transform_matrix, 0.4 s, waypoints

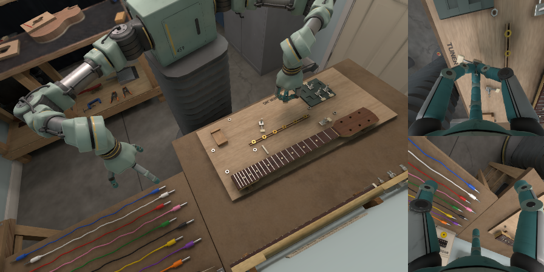R 419 -423 167, 1 0 -100, 0 100 0, 142, tips 0 -82 147, 71 41 147, -71 41 147. L 456 214 100, -2 11 -99, 98 20 1, 3, tips 0 10 146, 8 -5 146, -8 -4 146. Base. Camera 795 -282 739, -51 17 -84, 53 83 -16
right matrix: -1.000 0.000 0.006 0.419 0.000 1.000 0.001 -0.423 -0.006 0.001 -1.000 0.167; gripper: 0.142; thumb: 0.000 -0.082 0.147; index: 0.071 0.041 0.147; middle: -0.071 0.041 0.147
left matrix: -0.203 0.979 -0.017 0.456 0.973 0.204 0.108 0.214 0.110 0.005 -0.994 0.100; gripper: 0.003; thumb: 0.000 0.010 0.146; index: 0.008 -0.005 0.146; middle: -0.008 -0.004 0.146
base: 0.000 0.000 0.000

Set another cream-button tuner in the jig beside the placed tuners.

right matrix: -1.000 0.000 0.007 0.419 0.000 1.000 0.001 -0.422 -0.007 0.001 -1.000 0.167
left matrix: -0.575 0.798 -0.179 0.450 0.755 0.602 0.260 0.323 0.315 0.014 -0.949 0.104; gripper: 0.000; thumb: 0.000 0.004 0.143; index: 0.000 0.000 0.141; middle: 0.001 0.000 0.142
